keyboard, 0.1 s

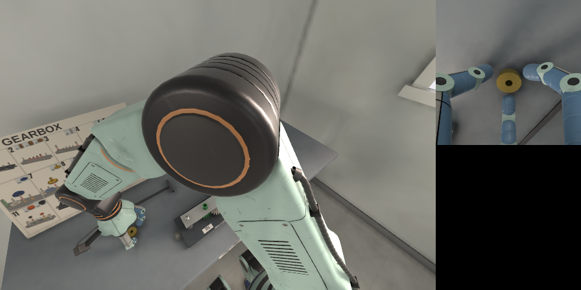R -268 551 186, 0 100 0, -50 0 86, 41, tips 0 -28 146, 24 14 146, -25 15 146. Base. Camera 569, 0 69 72, 100 0 0

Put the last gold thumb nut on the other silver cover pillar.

> x8 thumb 0 2 0 index -1 -1 0 middle 1 -1 0
